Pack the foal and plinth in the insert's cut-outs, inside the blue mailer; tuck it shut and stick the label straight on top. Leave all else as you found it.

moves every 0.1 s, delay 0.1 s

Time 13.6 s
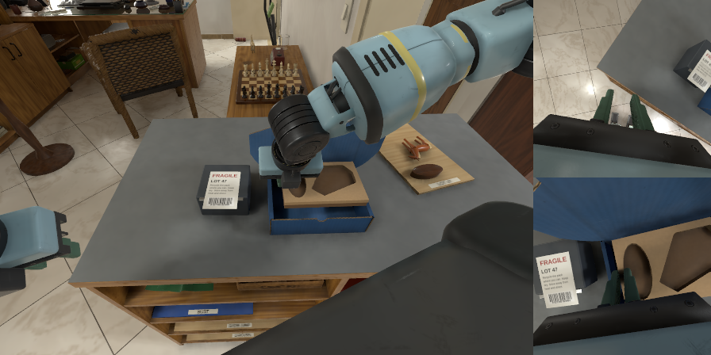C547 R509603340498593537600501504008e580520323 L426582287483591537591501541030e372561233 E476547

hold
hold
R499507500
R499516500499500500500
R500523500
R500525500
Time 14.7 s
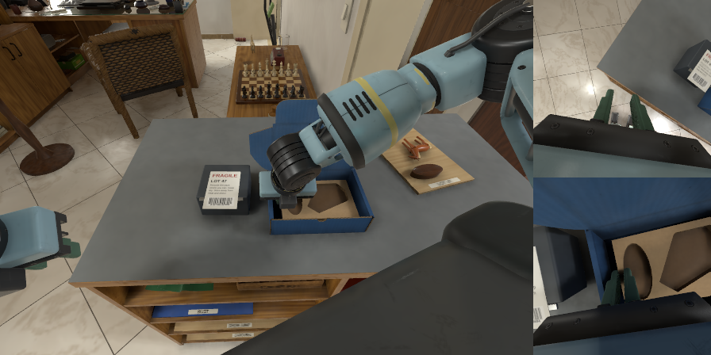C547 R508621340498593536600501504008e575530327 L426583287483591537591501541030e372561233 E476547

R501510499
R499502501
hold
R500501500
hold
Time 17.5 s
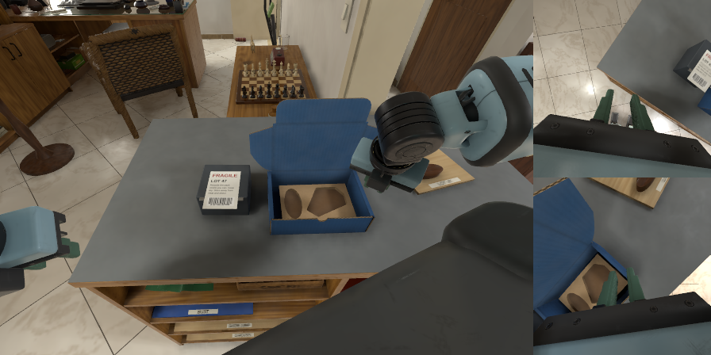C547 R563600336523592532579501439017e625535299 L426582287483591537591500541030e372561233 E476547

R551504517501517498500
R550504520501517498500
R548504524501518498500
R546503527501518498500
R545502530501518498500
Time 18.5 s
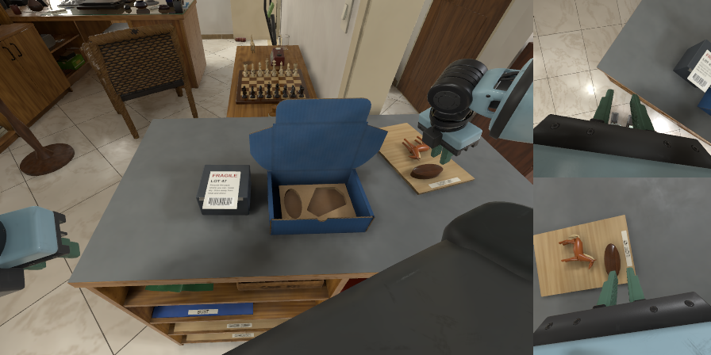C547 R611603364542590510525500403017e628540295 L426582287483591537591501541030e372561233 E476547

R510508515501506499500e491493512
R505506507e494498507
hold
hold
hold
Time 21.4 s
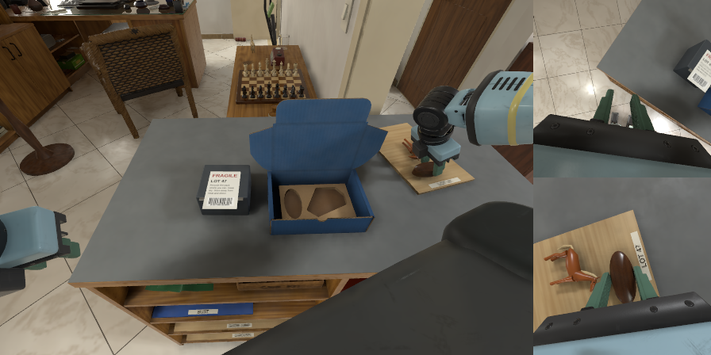C547 R615618369543590509520500402040e623539302 L426582287483591537591501541030e372561233 E476547

R482475480501483498500
R474480474500479498500
R468482471500478498500
R463483470501480498500
R459484470501482498500
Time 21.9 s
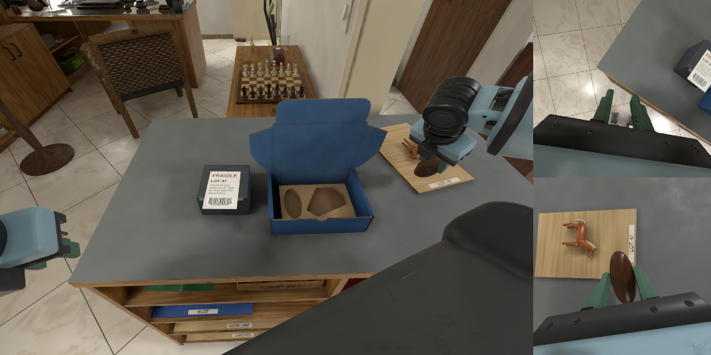C547 R602606357540589524552501414040e632546290 L426582287483591537591501541030e372561233 E476547

R456485471500484499500
R455486473500486499500
R453488475500487499500e488477519
R452490476500487499500e483472524
R450491479500486499500
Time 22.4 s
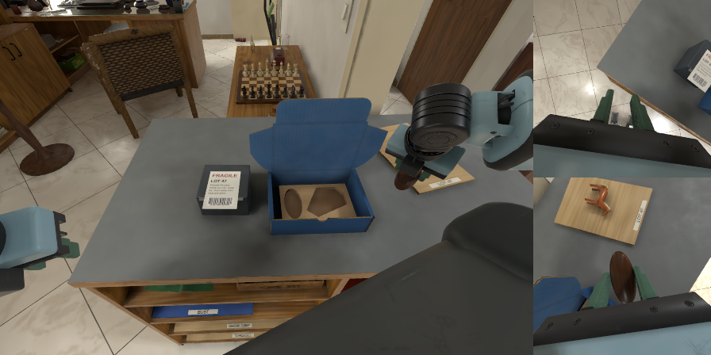C547 R577597342534587537573500432040e631542292 L426582287483591537591501541030e372561233 E476547

R447492483500485500500
R445497487500484500500
R444499492501482500500e453471532
R443503497501479499500e453478530
R444507502501478500500e453485526
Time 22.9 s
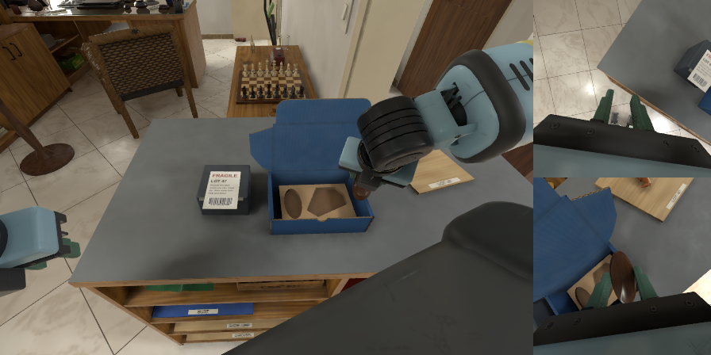C547 R548595336522585547591500458040e612524309 L426582287483591537591501541030e372561233 E476547

R446512507501478500500e456492523
R449518510502478500500e460501521
R455528512502479501500e464509518
R463534511501482501500e470514516
R477531507500489501500e480517513
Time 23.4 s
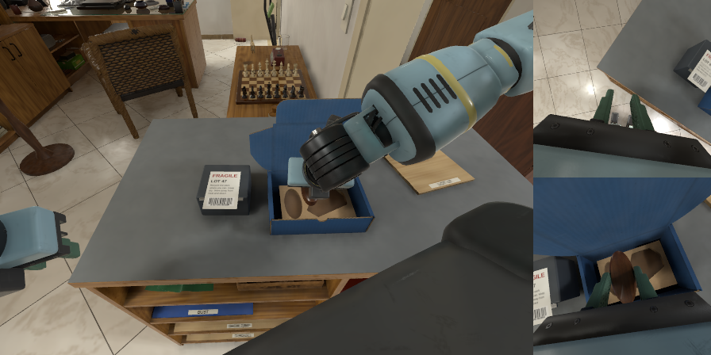C547 R521606341501583555600499498040e586522322 L426582287483591537591501541030e372561233 E476547

R489523503501495501500
R497517500500498500500
hold
R499502500
hold
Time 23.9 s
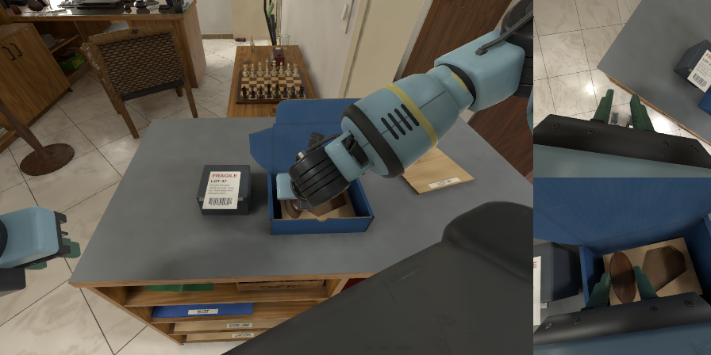C547 R517613342498583556600500503040e582526325 L426582287483591537591501541030e372561233 E476547

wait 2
R499501500
R498502500
R497504501
R496504501
R496504501
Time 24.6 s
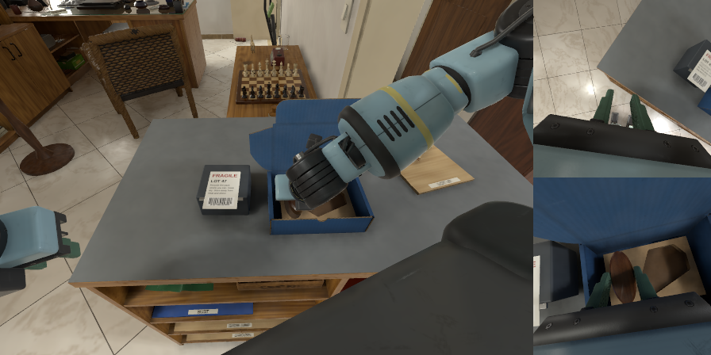C547 R516615342498583556600500503040e580527326 L426582287483591537591501541030e372561233 E476547

R496504501
R498505500
R499505499
R500505499500500501500
R500505498
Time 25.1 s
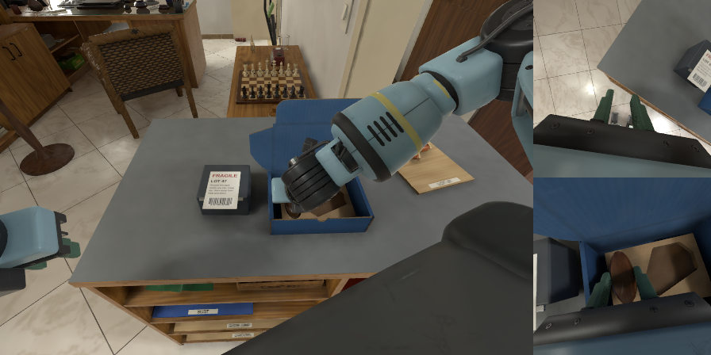C547 R515617342498583556600500503040e578529326 L426582287483591537591501541030e372561233 E476547

R501504497498500500500
R501504498497500499500
R500504500495500500500
R500506501493500500500
R500505501492500500500
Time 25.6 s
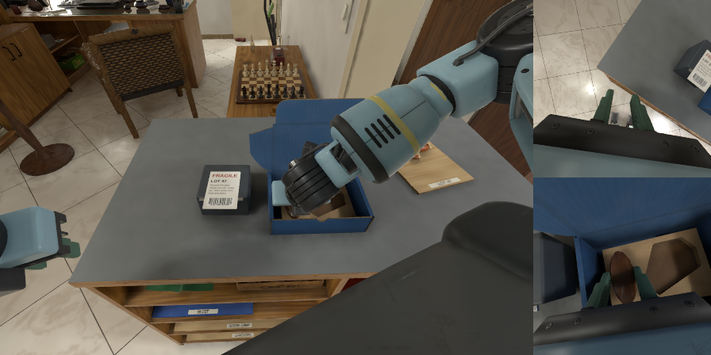C547 R515620341498585552600500503040e578529326 L426582287483591537591501541030e372561233 E476547

R500505501493500500500
R500504501496500500500
R500500500501500500500
hold
hold
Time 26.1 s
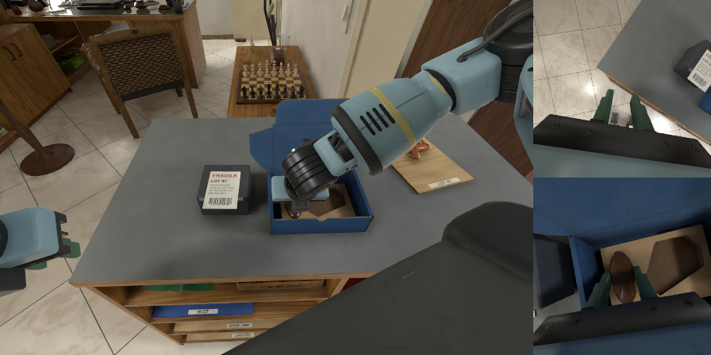C547 R515621342498589545600500503040e579529326 L426582287483591537591501541030e372561233 E476547

R500500500501500500500
hold
hold
R500500500500500500510
R500500500500500500506
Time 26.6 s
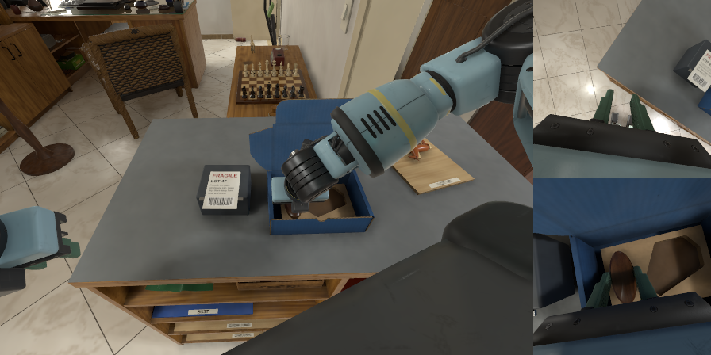C547 R515621342498589546600500503040e579529326 L426582287483591537591501541030e372561233 E476547

hold
hold
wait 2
R500497500
R500484500
R503471500
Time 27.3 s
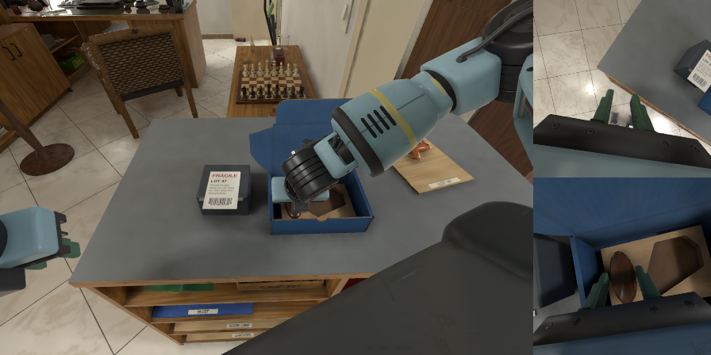C547 R515620342498589546600500503046e579529326 L426582287483591537591501541030e372561233 E476547

R513466499500503500500
R525469499500507500500e530488486
R540480499499512500500
R550491499498514500500
R554497499498515500500
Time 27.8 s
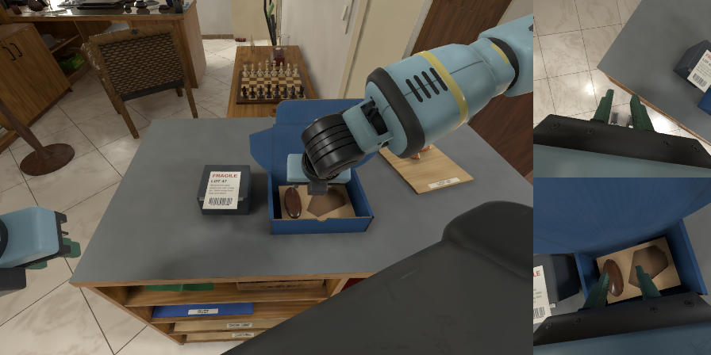C547 R526606341502589545600501493046e593522319 L426582287483591537591500541030e372561233 E476547

R555498500499516499500e547516475
R555498501499516499500e548523471
R555499503499516500500
R554500506499517500500
R554501508499517500500
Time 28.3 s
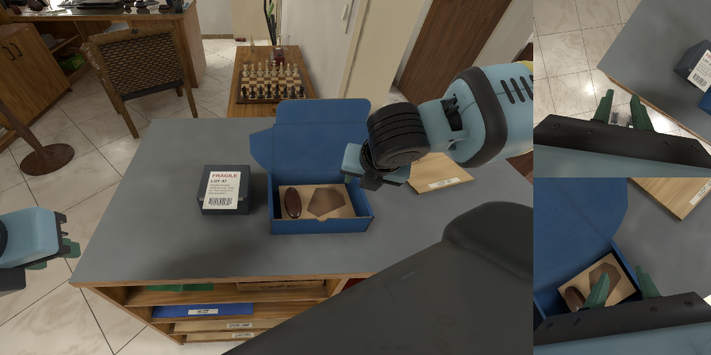C547 R556604342514590540593501464046e620531304 L426582287483591537591500541030e372561233 E476547

R553501512498518500500
R552502516498518500500
R551502520499518500500
R549501524499518500500
R545500530499518500500
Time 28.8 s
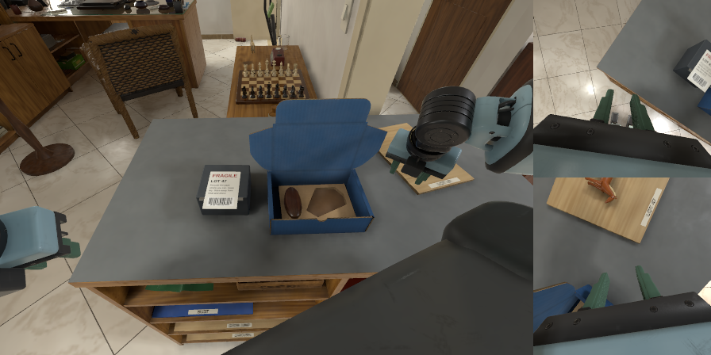C547 R587605350525592529575501433046e634550286 L426582287483591537591500541030e372561233 E476547

R541499535500519500500
R537498539500518500500
R533497542499517500500e485471524
R529497544499517500500e477471530
R526497545500516500500
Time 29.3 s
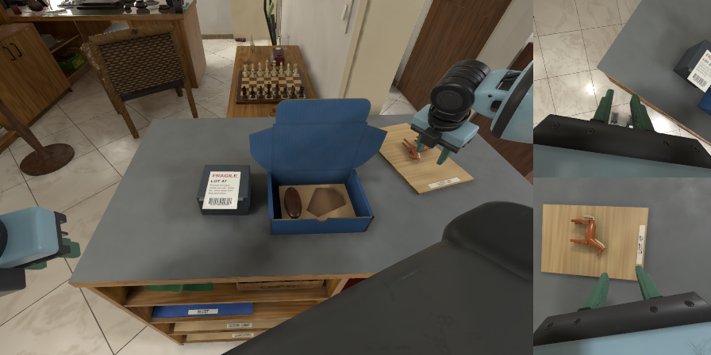C547 R606605367531593518551500414046e630541293 L426582287483591537591501541030e372561233 E476547

R522498545500515501500
R518500543501513501500
R513504535501510500500
R508508525501507500500
R504507515501504500500
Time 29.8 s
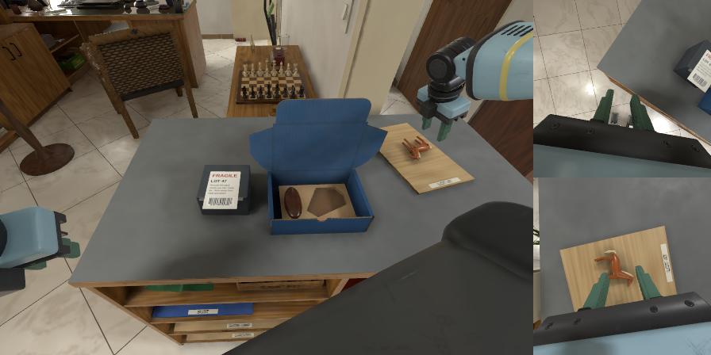C547 R618605390534594508525499403046e609534313 L426582287483591537591501541030e372561233 E476547

R501503507
hold
R500501501500500500500
R500501500
hold
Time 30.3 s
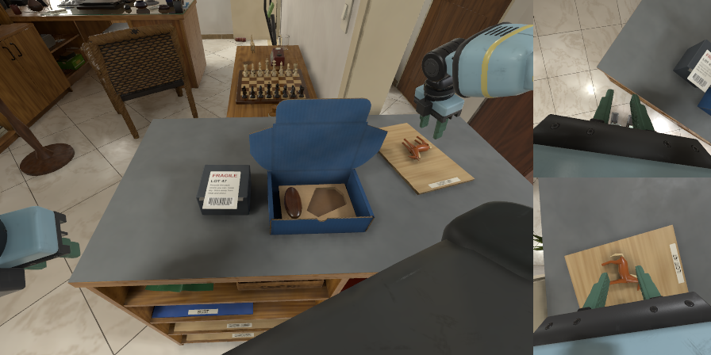C547 R619607393534594508523500403046e607535315 L426582287483591537591501541030e372561233 E476547

R500500500
R500507500
R500516500
R500521501
R500522501
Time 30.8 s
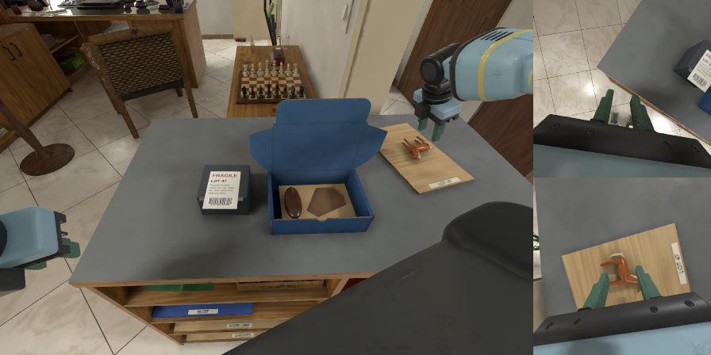C547 R619611393534594508523500403046e606537316 L426582287483591537591501541030e372561233 E476547

R500519500
R500517500
R500515500
R500514500
R500509500
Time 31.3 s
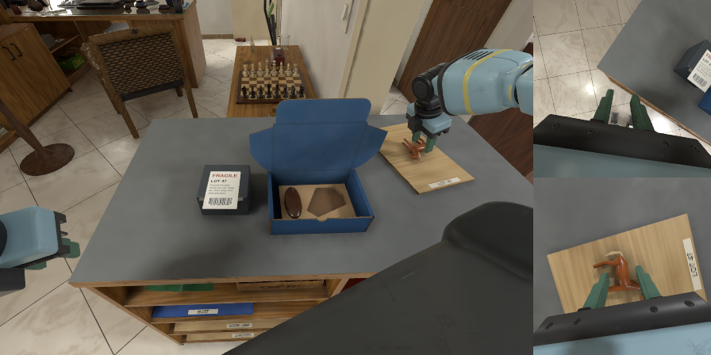C547 R619621394534594508523500403046e604542318 L426582287483591537591501541030e372561233 E476547

R500504500
hold
hold
R499501500500500501494
hold
R500501500500500500494
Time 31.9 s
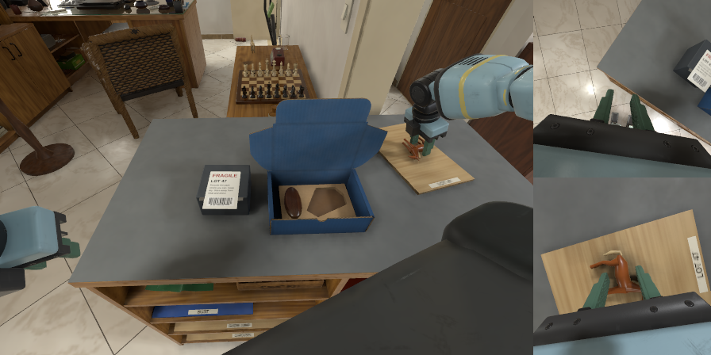C547 R619623394533594508523500403046e604542318 L426582287483591537591501541030e372561233 E476547

R501500500500500500494
hold
R500500500500500500494
hold
R500500500500500500494
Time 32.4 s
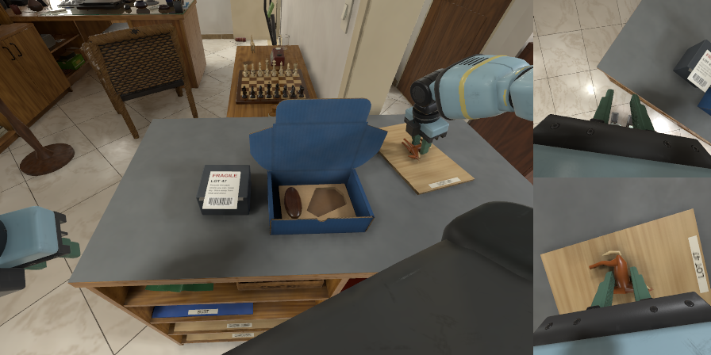C547 R619623394533594508523500403028e604542318 L426582287483591537591501541030e372561233 E476547

hold
R500500500500500500494
hold
R500498500
R500486500
R499473497
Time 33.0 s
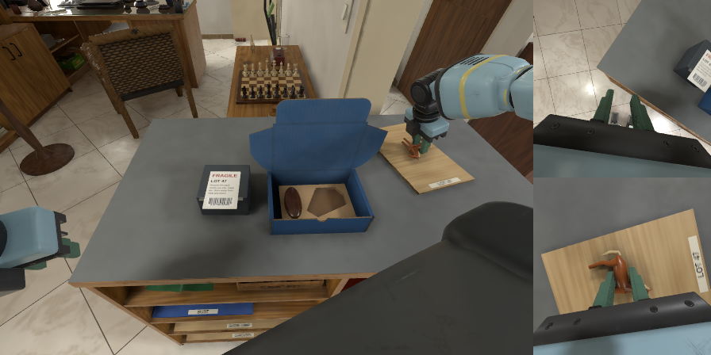C547 R619622394533594508523500403025e604542318 L426582287483591537591501541030e372561233 E476547

R493469483500503500500
R488473467500505500500
R484477457500506500500
R481480454500506500500
R479483454499506500500
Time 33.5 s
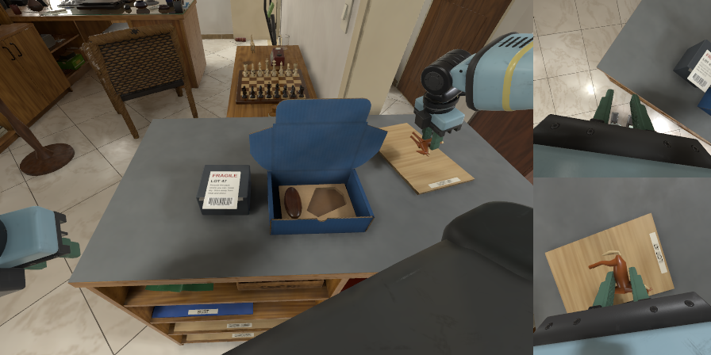C547 R613608379533594507516501401025e616533308 L426582287483591537591500541030e372561233 E476547

R476484454499506500500
R474485454499505500500
R473486455499505500500
R472487456499504500500
R469489457499503500500
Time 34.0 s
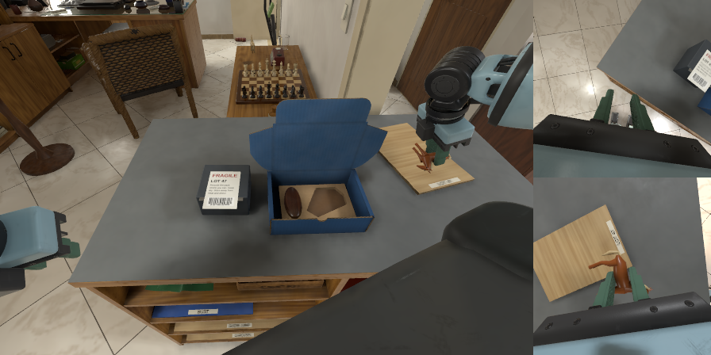C547 R598599352534594503507501400025e630539293 L426582287483591537591501541030e372561233 E476547

R466490459499503500500e502502499
R464491461499503500500e497496504
R461494463
R459495467499502500500
R454497473
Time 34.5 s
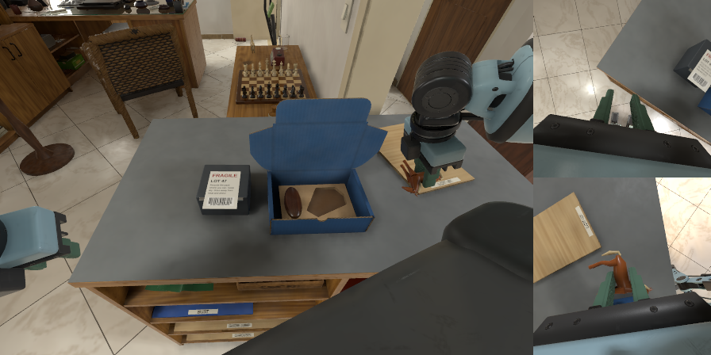C547 R577594332535594502502501400025e627534296 L426582287483591537591501541030e372561233 E476547

R451501481499502501500
R449506494e453468534
R449510506e448477535
R452517516499501501500e446486533
R456523522e448497530
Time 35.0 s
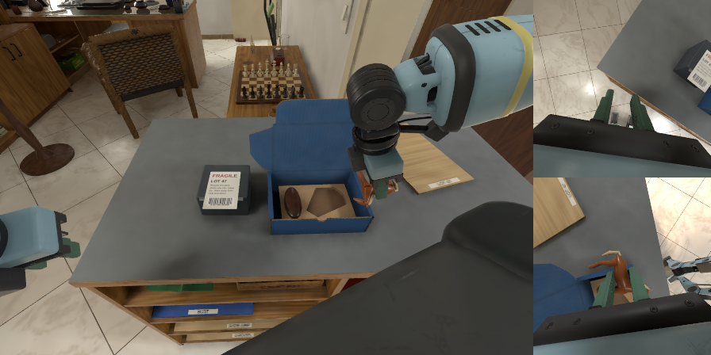C547 R553597329535594501501501400025e608520310 L426582287483591537591501541030e372561233 E476547

R464530524
R473535522
R484532514
R492526507
R497516503
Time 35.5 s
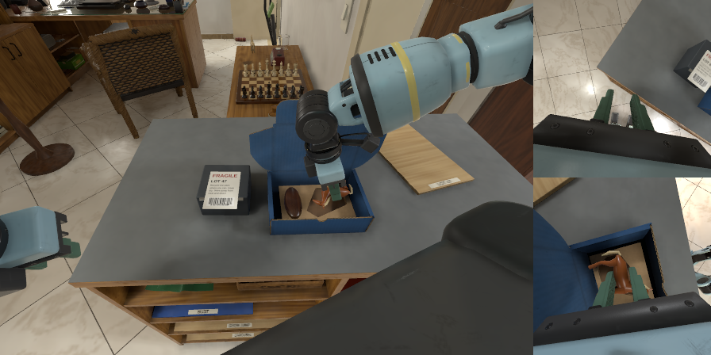C547 R539613340534594500500500400025e586523322 L426582287483591537591501541030e372561233 E476547

R498507501
hold
hold
R500500500
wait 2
R500502500
R500504500
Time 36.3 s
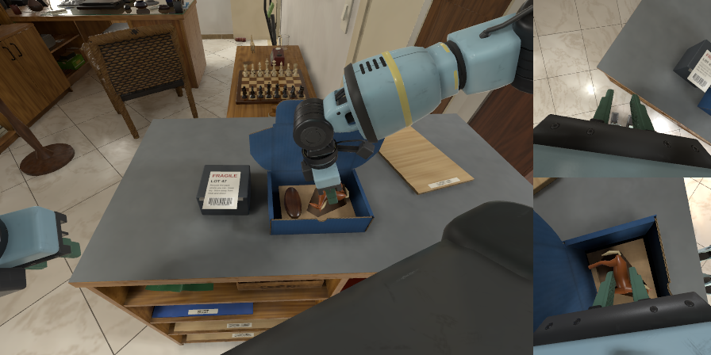C547 R538616340534594500500500400025e584525324 L426582287483591537591501541030e372561233 E476547

R500506500
R500506500
R500505500
R500505500
R500506500
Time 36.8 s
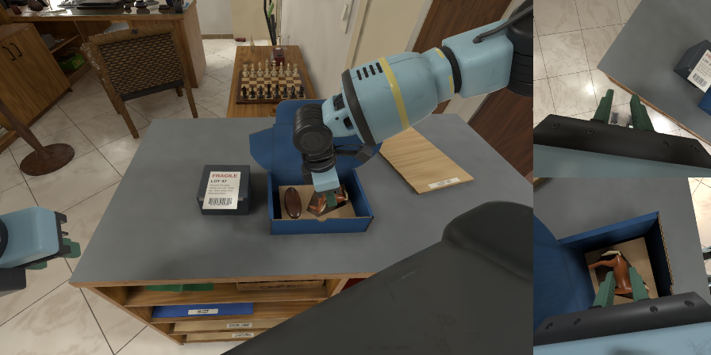C547 R538618340534594500500500400025e583526324 L426582287483591537591501541030e372561233 E476547

R500506500
R500505500
R500505500
R500505500
R501503500
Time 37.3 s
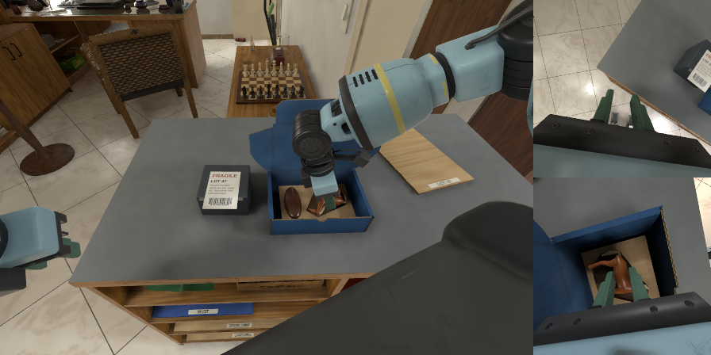C547 R538622340534594500500500400025e582527325 L426582287483591537591501541030e372561233 E476547

hold
R500500500
hold
R500500500
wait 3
R500500500500500500510
hold
hold
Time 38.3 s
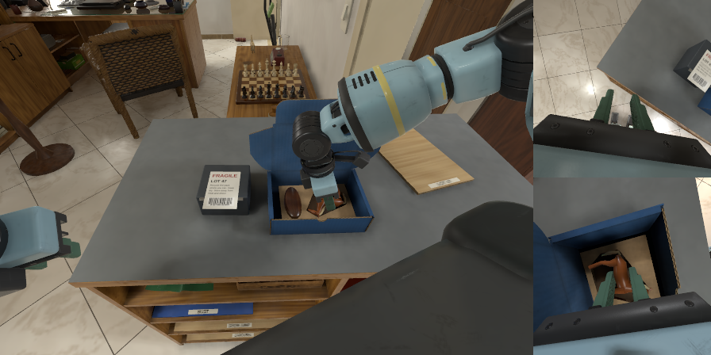C547 R538622340534594500500500400036e582528325 L426582287483591537591501541030e372561233 E476547

hold
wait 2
R501493500
R500481500
R500470500501499500500
R501463500502498501500
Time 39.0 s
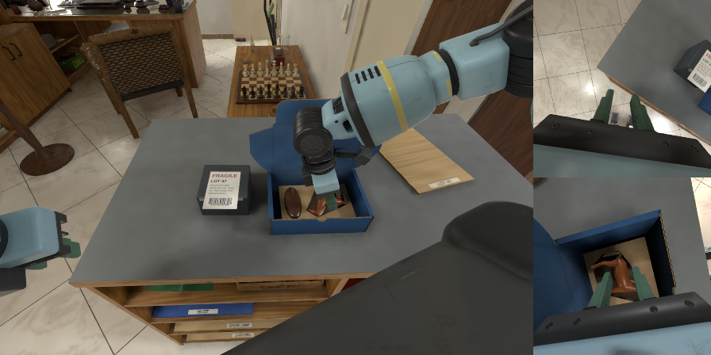C547 R538618340534594500500500400035e583526324 L426582287483591537591501541030e372561233 E476547

R505463499506494504500
R510469498511488508500
R514472496514484512500
R516468494515484513500e563509465
R514468495513486512500
